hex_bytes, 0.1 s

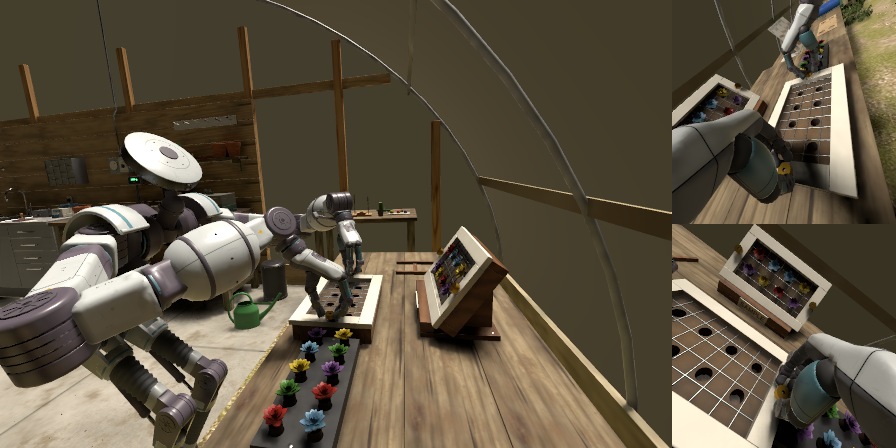R -41 360 756, 0 100 -2, 99 0 -16, 21, tips 21 38 152, 34 80 155, 8 80 154. L 28 357 1071, 0 100 0, -39 0 92, 20, tips 21 -39 153, 34 -77 154, 8 -80 154. Base. Camera 445, -1 18 98, 100 6 0

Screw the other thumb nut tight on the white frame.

7FB7FC80B7FD7ED5F5C7580080080080080080080080080080C7FA80380380562AC77800800800800800800800800800800800800
